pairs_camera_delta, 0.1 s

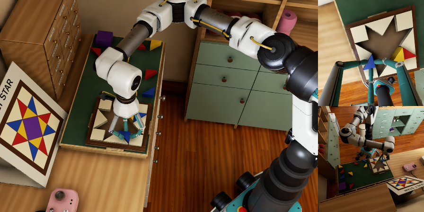R -113 97 1315, -6 61 79, 78 -46 42, 22, tips 0 -18 199, 15 8 199, -15 8 199. Base. Camera 1165, 6 -61 -79

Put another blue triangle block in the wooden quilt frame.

position x=+0 y=+0 z=+0 rotation rx=+0.0 ry=-0.1 rz=+0.0 grip=-15 thumb thumb_x=+0 thumb_y=+6 thumb_z=-1 index index_x=-7 index_y=-5 index_z=-2 middle middle_x=+6 middle_y=-4 middle_z=-1 | base forward=+0 left=+0 turn_left=+0.0
